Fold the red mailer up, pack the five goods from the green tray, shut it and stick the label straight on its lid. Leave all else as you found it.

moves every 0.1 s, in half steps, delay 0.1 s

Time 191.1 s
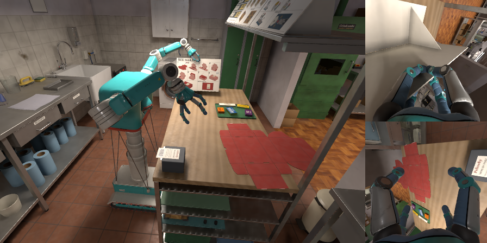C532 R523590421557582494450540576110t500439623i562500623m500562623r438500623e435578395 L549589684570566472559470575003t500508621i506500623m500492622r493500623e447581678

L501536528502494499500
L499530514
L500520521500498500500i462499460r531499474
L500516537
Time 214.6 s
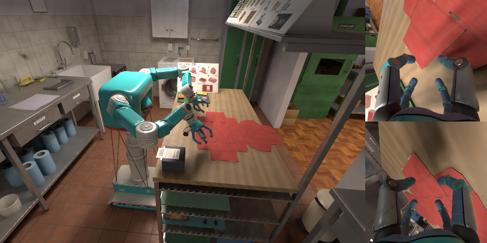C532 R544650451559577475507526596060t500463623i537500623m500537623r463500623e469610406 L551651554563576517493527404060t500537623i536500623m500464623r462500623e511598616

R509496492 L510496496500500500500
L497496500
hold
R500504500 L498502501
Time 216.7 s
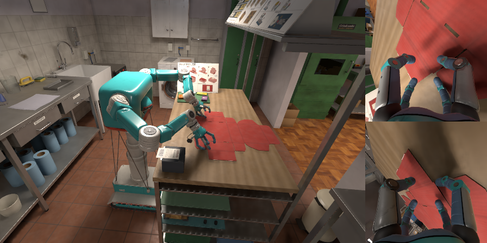C532 R546661452560575474506528596060t500463623i533500623m500537623r463500623e471616408 L553660550563575517494527404060t500537623i536500623m500464623r468500623e512604611

R445504534i510500501 L450504519496502501500r485500501
R445504534504502502500i511500501 L449504520r484500501
R444504536i512500501 L449506520498502501500r484500501
R445506534503502500500 L449506520r484500501
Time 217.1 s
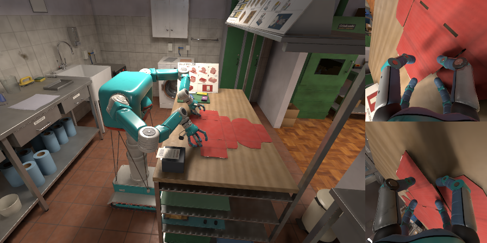C532 R535660458560576474508528596060t500463623i534500622m500537623r463500623e470617408 L543660556564575516493526404060t500537623i536500623m500464623r466500623e511603617

R445506534i512500501 L450506522
R444506536504502502500 L450508522498502501500r484500501
R444506536i513500502 L449508520
R447506533503502500500 L449506520r483500502
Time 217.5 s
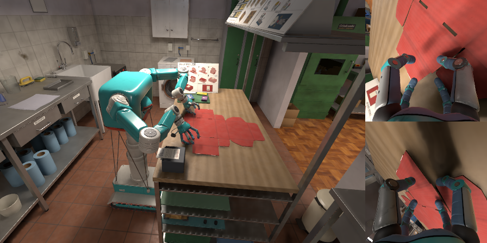C532 R523660464560576473509527596060t500463623i534500622m500537623r463500623e471619409 L533660561564575515491527404060t500537623i536500623m500464623r466500622e510603622

R454506529i514500502 L456506517r482500502
R463506527 L466508513497502503500
R477506520506502500500i515500502 L478508505r482500501
Ri516500502 L489508499498500501500r481500501
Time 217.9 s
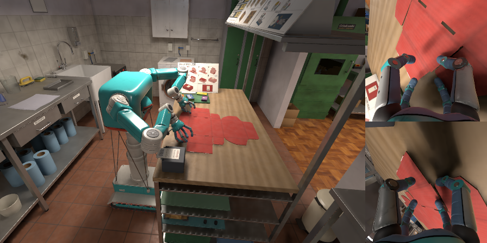C532 R515660468560575472510528596060t500463623i534500623m500537623r463500623e473621411 L526660565564576514490526404059t500536623i536500623m500464623r466500623e509603626

hold
Ri517500501 Lr480500501
Ri518500501e504496502
Ri519500501e508478503 Lr479500501
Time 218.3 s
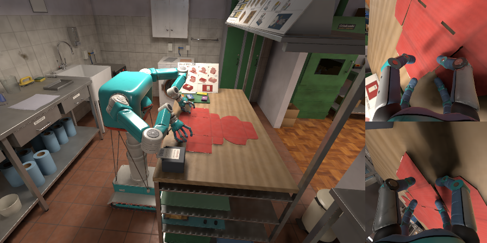C532 R515660468559576472510527596060t500463623i534500623m500537623r463500623e473622412 L525660566564575515490527404059t500536623i536500623m500464623r466500623e509603626

Re511458504
Ri519500501e512450505 Lr478500501
Ri519500501e512450508 L496508495
Ri519500501e512450511
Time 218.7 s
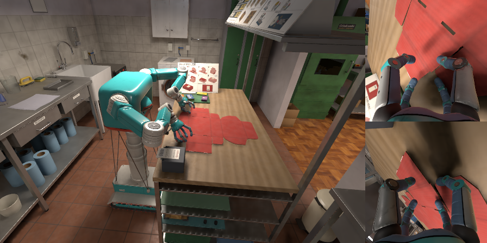C532 R515660468560575472510527596060t500463623i535500623m500537623r463500623e475612412 L525660566564575515490527404059t500536623i536500623m500464623r465500623e509603626

Ri520500501e510456512 Lr478500501
hold
Ri520500501 Lt500501499r478500500
Ri520500501 Lr478500500
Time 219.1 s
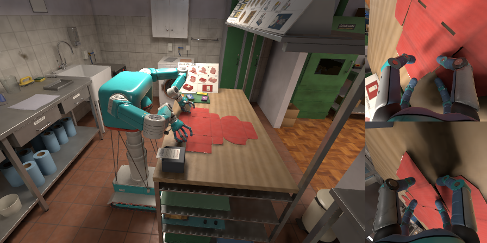C532 R515660468559576472510527596060t500463623i535500623m500537623r463500623e476603413 L525660566564576515490527404059t500536623i536500623m500464623r464500623e509603626

hold
Ri521500501 Lt500501500r477500500
R500508506 L499508496t500501501
R510508505 L508508493
R517508504i521500501 L516508494
R511508498i520500501 L511508498
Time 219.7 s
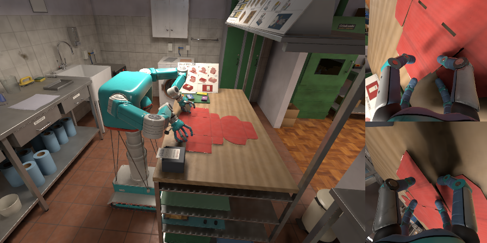C532 R516660468559576473510527596060t500463623i540500623m500537623r463500623e476602413 L526659565563576514490527404061t500538623i536500623m500464623r460500623e509603626

R500510494 L504510502t500499500
R498512501i516500502 L500512494r484500501
R499512511i515500502 L498512489496500498500r485500501
R501510510513500497500i515500502e495504494 L499510490486500499500
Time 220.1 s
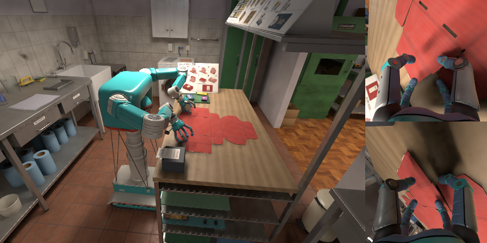C532 R516660468559576473510527596060t500463623i540500623m500537623r463500623e476602412 L526659565563576515490527404060t500537623i536500623m500464623r459500623e509603626

R501510504527500495500i515500501 L499510493473500502500r486500502
R500510503533500495500i514500501 L500510494467500502500r487500502
R500510503534500497500 L500510497467500502500r487500502
R501510502534500497500i513500501 L502510499466500503500r488500502
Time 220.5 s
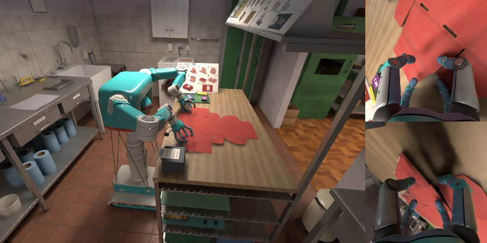C532 R515659467560578485510512599060t500463623i539500624m500537623r463500623e470601407 L526659566562578502489511401059t500536623i536500623m500464623r460500623e507604633

R501508502533502495500 L502510499466500503500
R501508502533502495500i513500501 L502510499467498502500r488500502
R501508502533500495500i512500501 L503508500469498501500
R501508502533500495500 L503508500469500501500r487500502
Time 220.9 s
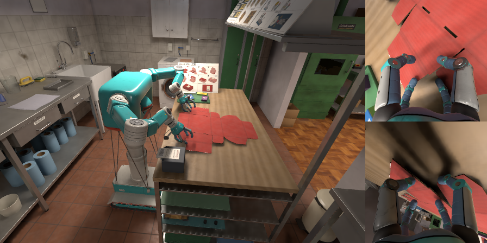C532 R515660466562578502510489599060t500463623i539500623m500537623r463500623e460601400 L526659567560579485490489401060t500537623i536500623m500464623r463500623e501606645

R500508500530502495500 L501510502470500502500e470510542
R500508497529502496500i512500502 L501510502473500502500m500499500e472510535
R502508499527500498500i511500502 L500510500473498502500r487500501
R500508500527500498500 L500510500471498504500
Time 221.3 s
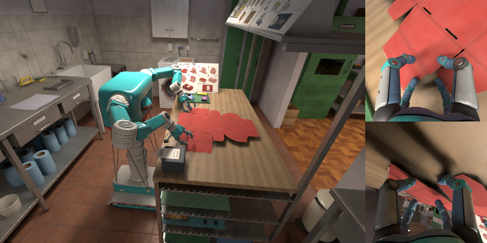C532 R515660465564575518510469595058t500465622i538500623m500537623r463500623e450601394 L527659568559575469490469405058t500537623i536500623m500465623r463500624e494607655

R500508500529500496500t500497501 L500512500471500504500m500496501
R501510502530500498500 L499512498470500502500r488500501
R501508502527502498500t500495502i510500501 L500510497473500502500m500493501
R502500506520502499500t500493502 L499502493481500503500m500492502
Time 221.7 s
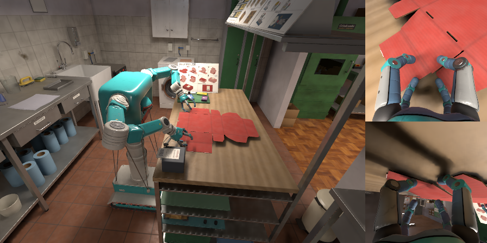C532 R515660464565569531509452587055t500468622i538500624m500537623r463500623e441600392 L527660569558569456490452413055t500537623i536500623m500469622r462500623e487609663

R501492510t500491502 L499494490m500490502
R502486511t500490502i508500501 L498488489m500489502r490500501
R501482510t500489502i506500500 L496486490m500488502r494500500
R499478511500500500500t500490502i503500500 L496482490500498500500m500489502r498500500
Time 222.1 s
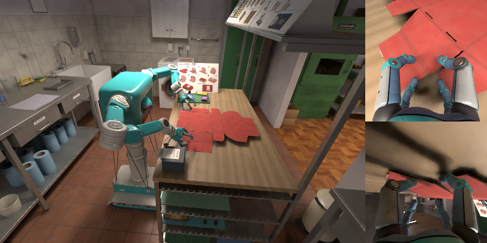C532 R515659464566567534509448585058t500466623i543500625m500537623r463500623e439600391 L527658569557567453491448415057t500537623i536500623m500466622r455500625e484609665

R499476514496500501500t500492501i501500500 L497476487506500500500m500489502r501500500
R500470518489502502500i500500499 L497470481510500499500r503500500
R501462526481502503500t500506499i495500499m500494499r506500499 L498464476517500498500r505500499
R502460536476500502500t500516496i483500495m500483495r517500495e559484523 L494462466523500499500r506500499e551468443
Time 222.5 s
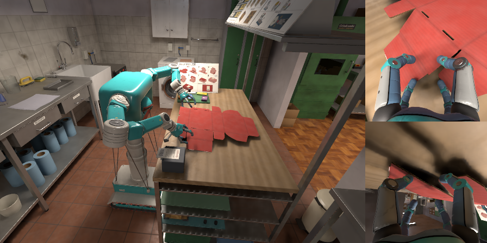C532 R516654466565570528510455589066t500457624i542500624m500537623r464500623e442598392 L527653567558570459491455411064t500537623i536500623m500459623r455500625e488606662

R501460544473500502500t500525492i471500490m500472489r528500489 L495462457527500498500m500498501r507500499
R502464551469500503500t500522492i470500489m500475490r525500490 L492464448533500498500t500495499i491500498m500509499r508500498
R503470553464500504500t500491502i508500503m500514504r486500504 L492468448536498498500t500487497i481500495m500522495r516500496
R503476558466500503500 L493476443534500497500t500483495i475500491m500530491r523500493
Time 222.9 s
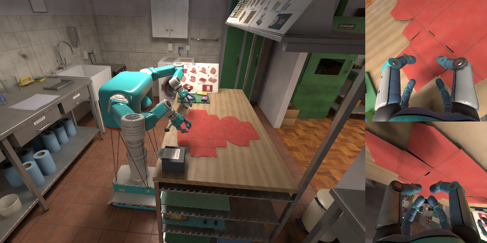C532 R517646475563577512510477597016t500482617i516500615m500512614r489500614e458595399 L526646558559577475490477403061t500534622i533500622m500460624r462500623e500599646

R501482560470500502500 L492484441529500496500t500506501i507500501m500499500r499500500
R501492547480494501500 L494492453519506497500m500490503r492500503
R502500533490488501500 L494498468510512499500r488500504
R501502526494486500500r498500500 L495502476504514499500i509500502
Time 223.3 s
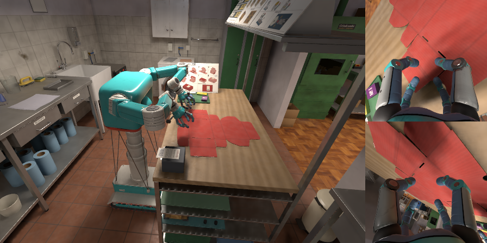C532 R518644486562579499507496600059t500463623i536500623m500536623r465500623e477592415 L525644547561579488486496401053t500534623i531500622m500467623r467500623e509594624

R501502523497484500500 L496502477503516497500r498500500
R501504523497484500500 L496502477504516499500
R500506524496484498500 L495504476504516499500
R499512533497476497500 L492512470502524496500e503504492
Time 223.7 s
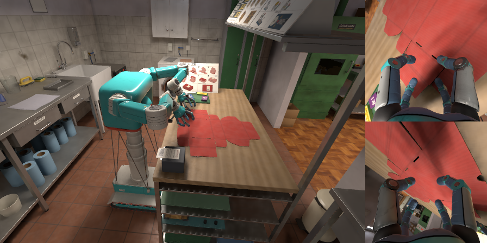C532 R518645491562578503495499600060t500463623i537500623m500536623r463500623e479593418 L524645542560579484475499403060t500537623i536500623m500464623r464500623e510594621

R499518535500470494500 L491520465499532493500e503510497
R498516525502474493500 L493516474496526493500
R496510514502482493500 L494512487496516495500
R496508511500488494500 L495508491497512497500
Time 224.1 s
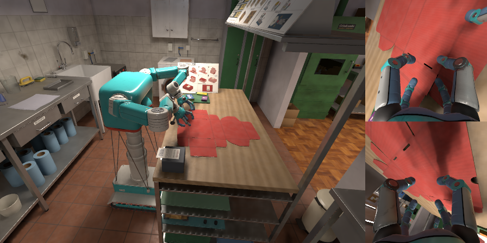C532 R518649498563576516476500597060t500463623i537500623m500536623r463500623e481597418 L523648535559576472457500410060t500537623i536500623m500464623r464500623e510596619

R498508510502488496500 L495508491499512496500
R497508508502488496500 L496508493499512496500
R497508508502488496500e495506491 L495510491496514495500
R496514511502480493500e491510489 L494514490495520494500
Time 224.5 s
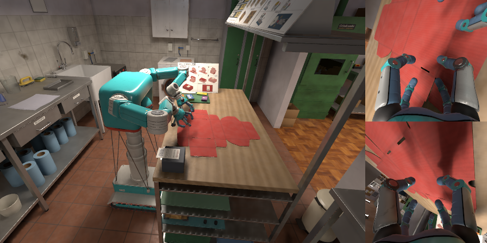C532 R518651500564574522468500595060t500463623i537500623m500536623r463500623e480599417 L522651533558574465449500414060t500537623i536500623m500464623r464500623e510598620

R498520513503474492500 L494520490496526493500
R496522511502478496500 L494522490499522496500
R498516507 L496514493
R500486497500508503500 L501486504501492504500
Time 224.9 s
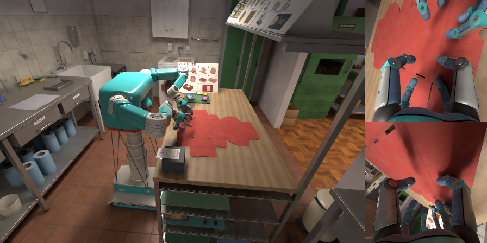C532 R517656503562571533453500588060t500463623i537500623m500536623r463500623e478602415 L521655531554571455436500423060t500537623i536500623m500464623r463500623e510603624

R500458484498522507500 L503458516502478506500
R500456479497528508500 L504456520505474506500
R500470479498526507500 L504470520504474507500
R500478479498524507500 L506478519502474506500
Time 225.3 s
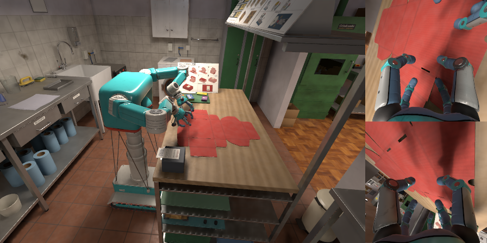C532 R518649499563574522468499595060t500463623i537500623m500536623r463500623e479598416 L522649534557574465448500414060t500537623i536500623m500464623r464500623e510598622

R500478479498524507500 L504478520502474506500
R500476482498524507500 L504476520504476507500e498476489
R499478480498524507500 L503478521504476507500e499478496
R498486473498522507500 L504486529502478506500e497484505
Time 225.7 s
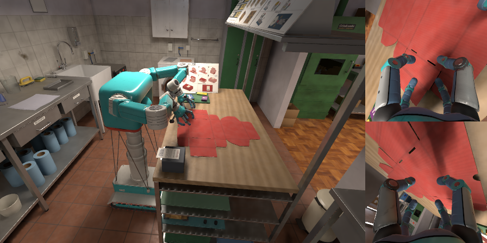C532 R518645494562578509486499599060t500463623i537500623m500536623r463500623e479593418 L524644539559578478465499406060t500537623i536500623m500464623r464500623e510594621

R497494466499520508500 L506494534502482506500e495490515
R497494463499518508500 L506494537502482509500e494496521
R499494462501518507500 L504494539502482509500
R497494460501518507500 L504496539501482507500
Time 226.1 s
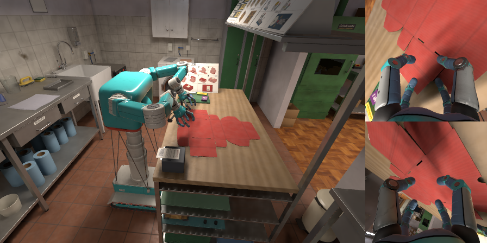C532 R518644486558581500501500600060t500463623i537500623m500536623r463500623e477591416 L525643547557582488480499402060t500537623i536500623m500464623r464500623e509592623

R496496464498516507500 L503496534501482507500
R497496479498510504500 L501496523
hold
hold
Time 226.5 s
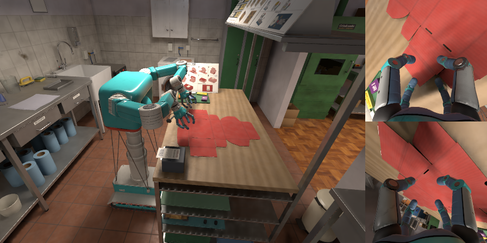C532 R518643480554584494511500599060t500463623i537500623m500536623r463500623e474590413 L526643553554584494490499401060t500537623i536500623m500464623r464500623e507591628

hold
L499496498
R505498496502500499500 L504496499
R530498474509498498500 L532500504492498499500
R562498449517498496500 L562502507482496497500
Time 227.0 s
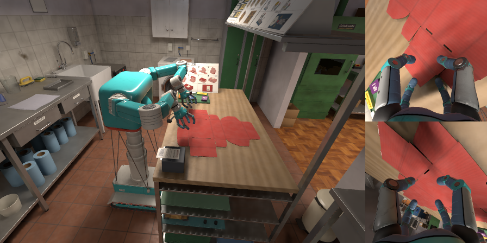C532 R519644479555584495510499599060t500463623i537500623m500536623r463500623e474590412 L527643553554584493489499401060t500537623i536500623m500464623r464500623e507591628

R575500440522498495500 L573504508479494497500
R578500441522496495500 L576506511479494497500
R578504443522496495500 L576506514478496496500
R581506446522496495500e483514486 L573508517478496496500
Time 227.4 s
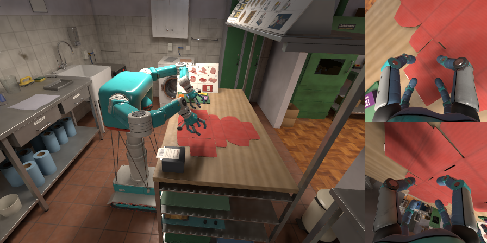C532 R536644466557581509508483598060t500463623i537500623m500536623r463500623e464593403 L544645555556581482494483402060t500537623i536500623m500464623r464500623e506596635

R583508449522498495500e495516494 L572512519479496497500
R583510452520498493500e507524502 L571514521479496497500e490522522
R584516459520496493500e518530508 L571514524479496497500
R585518464520496493500 L569516525479496497500
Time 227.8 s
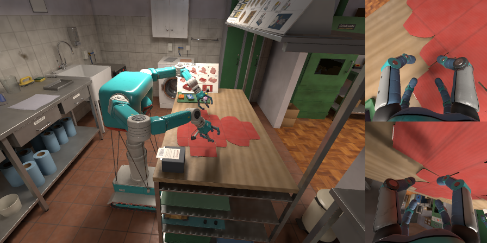C532 R555647455560576524505467594060t500463623i537500623m500536623r463500623e463597402 L560648558558576471497467406060t500537623i536500623m500464623r464500623e503602641

R586520465522498495500 L568516526479494497500
R580520468519498494500 L562516526480494496500
R548512479510498496500 L537510515489498496500
R513500494503500497500 L510500505496500498500
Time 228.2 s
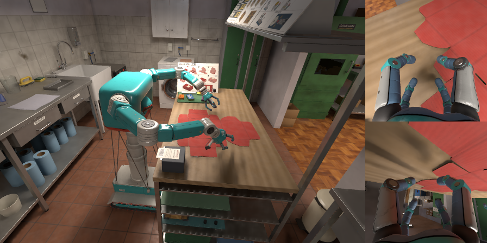C532 R573652449562570536502453588060t500463623i537500623m500536623r463500623e470607407 L575652564561570463499454411060t500537623i536500623m500464623r464500623e502608643

L497494500
hold
hold
hold
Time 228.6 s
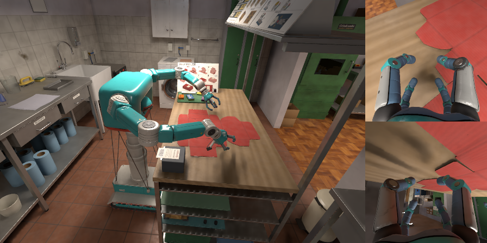C532 R573652448563569536501453588060t500463623i537500623m500536623r463500623e471608408 L575652564561569462499453412060t500537623i536500623m500464623r464500623e502609644

hold
L497496497
hold
hold
hold
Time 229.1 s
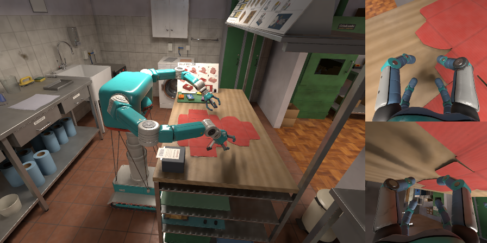C532 R573652448563569536501453588060t500463623i537500623m500536623r463500623e471608408 L575652563561569462499453412060t500537623i536500623m500464623r464500623e502609643

R503524497497500500500 L503524500503500500500
R509550495494500500500 L506550500506500500500
R507546496496500501500 L506546500
R503524497 L503524500503500500500
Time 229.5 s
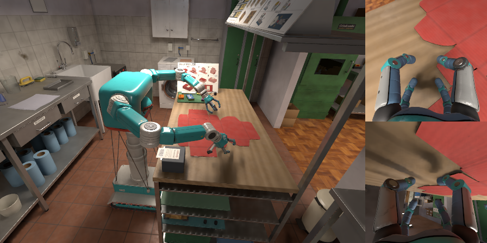C532 R575660448562570534501455589060t500463623i537500623m500536623r463500623e472611409 L577659563561571464499455411060t500537623i536500623m500464623r464500623e503612642

R499506498 L498508501502500499500
R499500498
Lr496500501
hold
R498500501i501500500 L501504502r495500502
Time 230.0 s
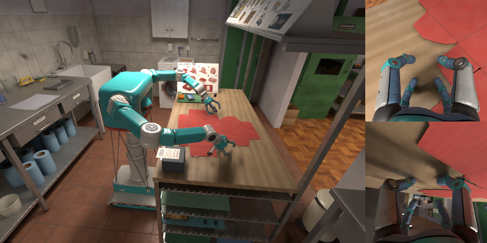C532 R575661447562570534501455589060t500463623i536500623m500536623r463500623e473613410 L576661563561570464499455411060t500537623i536500623m500464623r466500622e503613641

R499500508 L500502494r494500502
R500498518 L500498484500500500500r493500502
R500498524 L499496477
R498496523504500499500i503500500 L499494477497500500500r492500501
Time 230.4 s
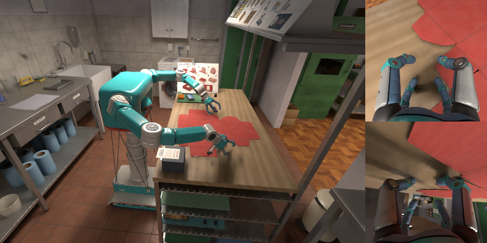C532 R575662450562571534502456590060t500463623i535500623m500536623r463500623e473613410 L577660561561571464499455411060t500537623i536500623m500464623r466500623e503613640

R499492514513500500500 L498492486489500499500
R500488513518500500500e497508500 L498490489480500499500r493500501e495504510
R500484516514500498500i506500501 L497484487r492500501e497500505
R500480518i509500502 L496478483e502496496
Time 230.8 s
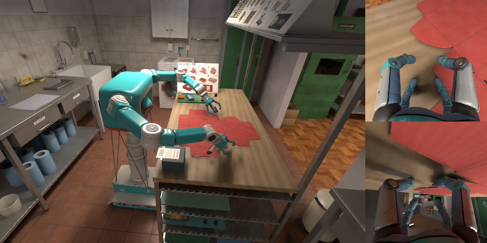C532 R575661451562568539502449586060t500463623i531500621m500536623r463500623e473614410 L577660560561568459499449414060t500537623i536500623m500464623r466500623e503614640

R499478520500500500500i511500503 L495476478500500500500r490500501
R500478521497500500500i512500503 L495476478503500500500
R500486518i514500503 L494484481r488500502
R500494516i515500503 Lr487500502
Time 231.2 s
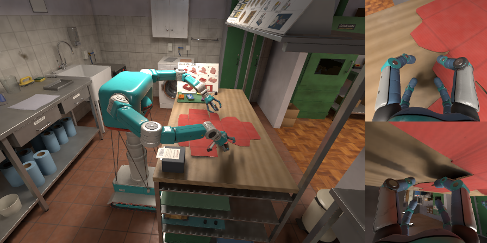C532 R575657452563568538502450587060t500463623i530500621m500536623r463500623e473611410 L577655558561569461499451413060t500537623i536500623m500464623r467500622e504612639

Ri517500503 Lr486500502
Ri518500503 Lr485500502
R500498516500500500500i519500503 L497496487r484500502
R500486524493500501500i520500503 L497484479507500499500r483500502
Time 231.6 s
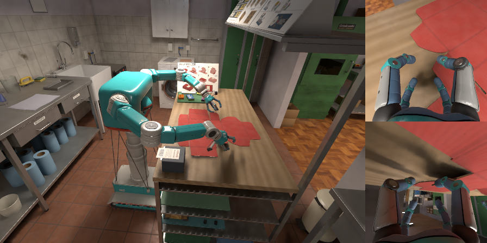C532 R575656452563568537502451587060t500463623i531500622m500536623r463500623e473611410 L577655558561569461499451413060t500537623i536500623m500464623r467500622e504611639

R498474534484500500500i520500502 L497470469516500500500
R497466545477500501500i521500502 L496462456523500499500r483500502
R498468552472500501500i522500502 L497466447528500499500r482500502
R500474561469500501500i524500502 L496472440533500501500r481500502
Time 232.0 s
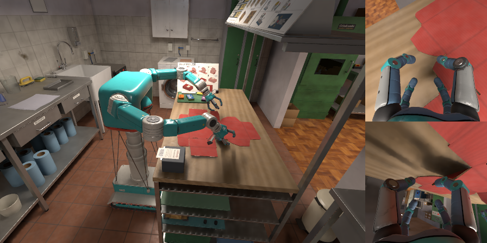C532 R575649457562573527501465594060t500463623i531500622m500536623r463500623e476605412 L577648553562573471498465406060t500537623i536500623m500464623r467500622e507606633

R500482564467500502500i525500502 L498480436533498501500r480500502
R499492569467500502500i526500502 L498488430533498501500r479500502
R499502569470500502500i528500502e538474560 L497498432531500499500r478500502
R500504552479496500500i523500500 L499492450521506497500
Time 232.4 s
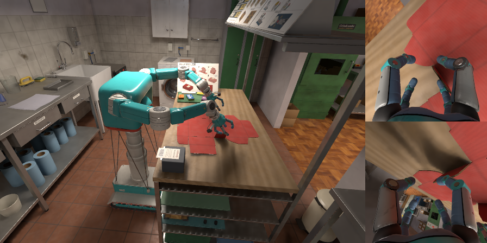C532 R575645469562578508501489599060t500463623i542500625m500536623r463500623e483597421 L576644540561579490498489401060t500537623i536500623m500464623r452500624e511599613

R497496537490490498500i510500499 L497496469509512498500r498500500
R497498527496486498500i501500499 L496498477504514499500r503500500
R498502523496484498500i486500500 L499502477504514499500r510500500
R500502521494484500500i481500499 L500502476504514499500r514500499
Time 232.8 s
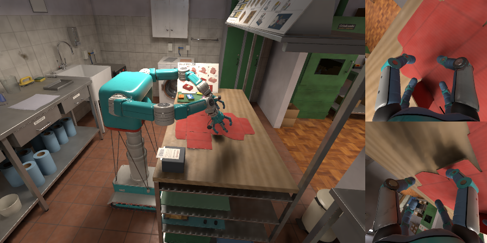C532 R575646477562579507492497600060t500463623i556500624m500536623r463500623e487595428 L576644533561579491489497401060t500537623i536500623m500464623r449500624e512598603

R498502525496484498500i483500499 L496504474504516499500r512500499
R496510532499476496500i490500499 L495510470502524496500r508500499
R496520535502470493500 L494518466499530493500
R497516527502476493500 L495518473498526491500
